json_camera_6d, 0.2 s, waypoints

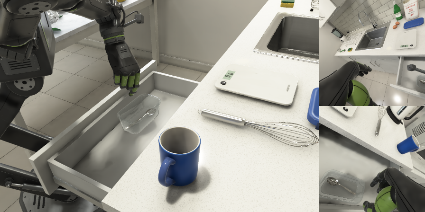R -101 -58 797, -18 74 65, 62 60 -51, 24, tips 15 20 124, 15 74 126, 6 44 74, -10 40 66, -22 39 60. L -138 -431 795, 4 80 59, -96 19 -19, 96, tips 15 12 123, 21 -106 124, 4 -106 125, -13 -107 122, -28 -104 102. Camera 1354, -4 -80 -59
{"right": {"position": [-0.101, -0.058, 0.797], "rotation": [0.766, -0.315, 0.560, 0.618, 0.600, -0.508], "gripper": 0.024, "thumb": [0.015, 0.020, 0.124], "index": [0.015, 0.074, 0.126], "middle": [0.006, 0.044, 0.074], "ring": [-0.010, 0.040, 0.066], "little": [-0.022, 0.039, 0.060]}, "left": {"position": [-0.138, -0.431, 0.795], "rotation": [0.263, 0.566, -0.781, -0.964, 0.186, -0.189], "gripper": 0.096, "thumb": [0.015, 0.012, 0.123], "index": [0.021, -0.106, 0.124], "middle": [0.004, -0.106, 0.125], "ring": [-0.013, -0.107, 0.122], "little": [-0.028, -0.104, 0.102]}}

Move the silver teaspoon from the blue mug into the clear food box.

{"right": {"position": [-0.103, -0.080, 0.781], "rotation": [0.766, -0.311, 0.563, 0.617, 0.601, -0.508], "gripper": 0.024, "thumb": [0.015, 0.019, 0.124], "index": [0.014, 0.075, 0.126], "middle": [0.006, 0.043, 0.074], "ring": [-0.010, 0.040, 0.065], "little": [-0.021, 0.039, 0.060]}, "left": {"position": [-0.138, -0.431, 0.794], "rotation": [0.263, 0.565, -0.782, -0.964, 0.188, -0.188], "gripper": 0.096, "thumb": [0.015, 0.012, 0.123], "index": [0.021, -0.106, 0.124], "middle": [0.004, -0.106, 0.125], "ring": [-0.013, -0.107, 0.122], "little": [-0.028, -0.104, 0.102]}}
